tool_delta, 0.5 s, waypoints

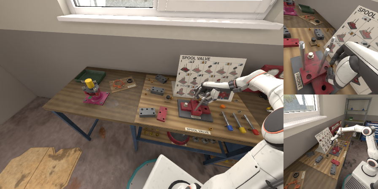R 415 527 439, -24 96 -12, -48 -1 87, 1, tips 24 50 154, 26 82 156, 9 64 89, -14 61 79, -31 59 72. Base. Camera 607, 0 73 69, 100 0 0

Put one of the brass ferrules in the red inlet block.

R507500505501500500499t502512494i502488494m500500500r500500500l501500500 B500500500
